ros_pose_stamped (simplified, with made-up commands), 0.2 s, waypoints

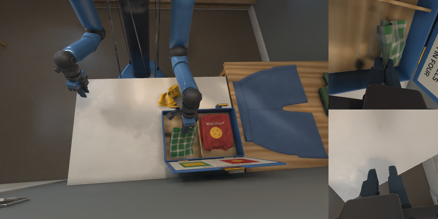R 381 -267 132, 21 0 -98, 95 -25 20, 20. L 597 237 135, 41 1 -91, 91 0 41, 6. Base. Camera 751 64 947, -31 9 -95, 6 100 7
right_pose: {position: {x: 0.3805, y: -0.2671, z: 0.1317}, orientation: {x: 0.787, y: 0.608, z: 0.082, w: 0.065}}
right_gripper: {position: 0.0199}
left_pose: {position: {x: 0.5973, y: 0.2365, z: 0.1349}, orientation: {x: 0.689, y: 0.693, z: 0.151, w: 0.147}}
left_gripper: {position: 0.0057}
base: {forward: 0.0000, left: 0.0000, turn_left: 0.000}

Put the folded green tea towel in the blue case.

right_pose: {position: {x: 0.3812, y: -0.2673, z: 0.1314}, orientation: {x: 0.787, y: 0.608, z: 0.082, w: 0.065}}
left_pose: {position: {x: 0.5792, y: 0.2362, z: 0.1166}, orientation: {x: 0.694, y: 0.697, z: 0.130, w: 0.125}}
left_gripper: {position: 0.0041}
base: {forward: 0.0000, left: 0.0003, turn_left: 0.000}
